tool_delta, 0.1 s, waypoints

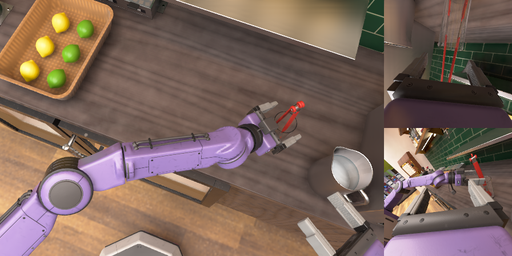R 273 613 31, -56 7 83, 79 35 50, 94. L 257 741 263, 77 45 45, -50 0 87, 94. Camera 1839, 2 95 31, 100 -3 0

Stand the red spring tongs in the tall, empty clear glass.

R500500500 L503500429500501500500
